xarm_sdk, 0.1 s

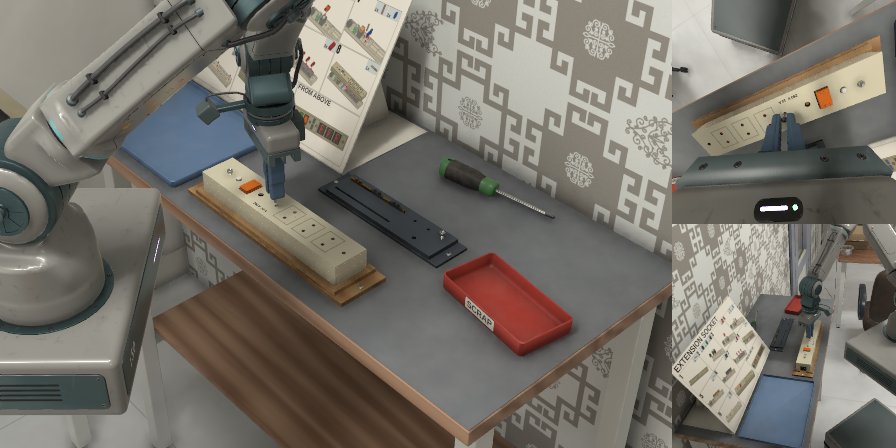R 325 265 82, 1 0 -100, -38 93 -1, 7. Base. Camera 434 -976 951, -1 80 -60, 100 1 -1
arm.set_servo_cartesian([324.6, 265.3, 81.9, -179.6, 0.3, -157.8])
arm.set_gripper_position(57)
base.move(0.0, 0.0, 0.0)

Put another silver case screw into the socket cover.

arm.set_servo_cartesian([325.1, 265.7, 80.5, -180.7, 0.2, -157.9])
arm.set_gripper_position(0)
